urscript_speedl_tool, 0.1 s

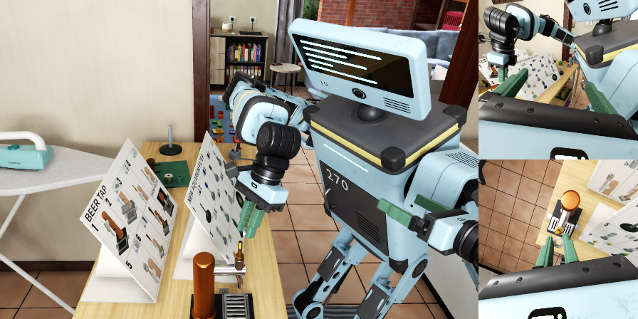R 39 516 639, -26 95 -19, -60 -1 80, 18. L 341 407 598, -50 7 86, 85 21 48, 110. Base. Camera 783, 2 48 88, 100 -4 0

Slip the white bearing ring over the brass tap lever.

speedl(in_tool([0.066, -0.004, 0.036, -0.03, 0.08, -0.01]), a=5) # right
rq_move(233) # right
speedl(in_tool([0.000, 0.000, 0.000, 0.00, 0.00, 0.00]), a=5) # left
rq_move(0) # left
set_base([0.000, 0.000, 0.00])
